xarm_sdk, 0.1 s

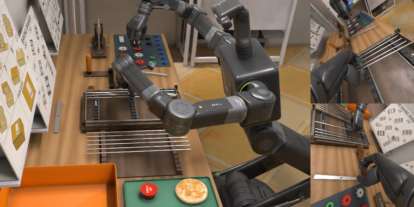R 473 -332 971, 0 0 -100, 63 77 0, 22, tips 15 28 124, 24 65 125, 6 65 125, -10 40 66, -21 40 59. L 520 -27 885, -15 -1 -99, -1 100 -1, 0, tips 18 -37 106, 19 -52 108, 7 -45 63, -10 -43 56, -22 -42 51. Base. Camera 639 1454 1803, -12 -83 -54, -99 11 5
right.set_servo_cartesian([473.3, -332.3, 971.2, 179.9, -0.1, 140.7])
right.set_gripper_position(193)
right.move_thumb(15.0, 28.4, 123.9)
right.move_index(24.2, 65.1, 125.1)
right.move_middle(6.2, 65.3, 125.0)
right.move_ring(-9.9, 40.5, 65.9)
right.move_little(-21.1, 39.5, 59.4)
left.set_servo_cartesian([520.1, -27.4, 885.3, -179.7, -8.6, -179.5])
left.set_gripper_position(0)
left.move_thumb(17.6, -37.4, 106.0)
left.move_index(19.1, -52.1, 107.7)
left.move_middle(6.8, -44.8, 62.7)
left.move_ring(-9.9, -42.9, 55.7)
left.move_little(-21.8, -42.0, 50.7)
base.move(0.0, 0.0, 0.0)

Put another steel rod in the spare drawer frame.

right.set_servo_cartesian([473.3, -332.4, 971.1, 179.9, -0.1, 140.7])
right.set_gripper_position(197)
right.move_thumb(14.8, 28.4, 123.9)
right.move_middle(6.2, 65.3, 124.9)
right.move_ring(-10.0, 40.6, 65.2)
right.move_little(-21.6, 39.4, 58.9)
left.set_servo_cartesian([519.4, -35.4, 873.2, -179.7, -10.1, -180.5])
left.move_thumb(17.8, -41.1, 104.4)
left.move_index(19.8, -47.7, 104.9)
left.move_middle(6.8, -44.9, 62.8)
left.move_ring(-10.1, -43.2, 55.5)
left.move_little(-21.3, -41.6, 51.0)
base.move(0.0, -0.1, 0.0)
